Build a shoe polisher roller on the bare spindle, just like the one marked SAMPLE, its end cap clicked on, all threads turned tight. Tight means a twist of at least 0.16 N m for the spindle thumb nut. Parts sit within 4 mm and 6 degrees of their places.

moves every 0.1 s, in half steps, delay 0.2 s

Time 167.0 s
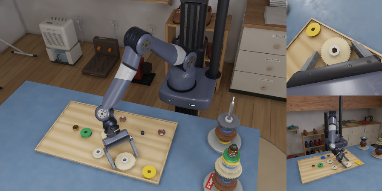C543 R469751414536571439414500449102e489647488

R498506500500502502460
R498506500500500502490
R498506500500500502490
R500484500500500502490
R502444502
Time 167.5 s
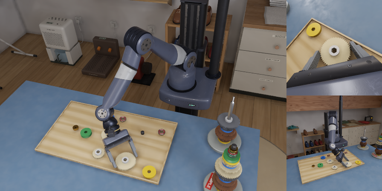C543 R470751414536571439414500449092e489646488

R526416512500498500500
R560414528500494500500
R586420540500490500500
R597428544500490498500
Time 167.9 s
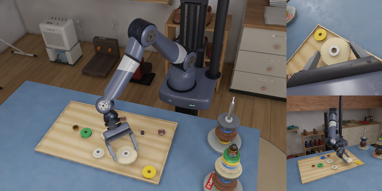C543 R473738416536571440414500448092e494639492

R601434545500488498500
R602436547500488500500
R604436547500488500500
R604434547500488498500
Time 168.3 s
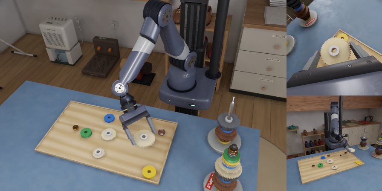C543 R494722425540571442418499442092e510625503

R602436547500488498500
R602434547500490498500
R601436545502490498500
R601436545502488498500
